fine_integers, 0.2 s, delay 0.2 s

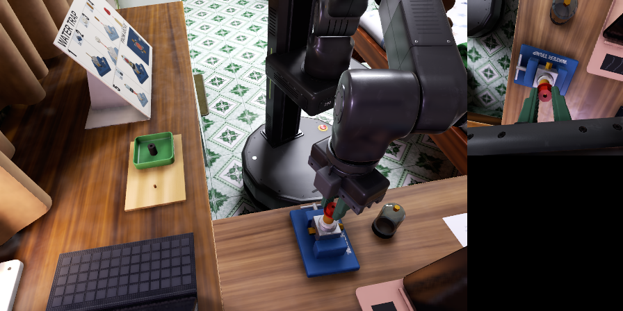R 553 -402 882, 0 0 -100, 100 3 0, 18. Camera 730 -655 1335, -61 26 -75, 45 89 -6
55290,-40239,88195,-21877,-22511,-43,1842

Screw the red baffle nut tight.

55316,-40258,88198,-29187,-11564,30,41
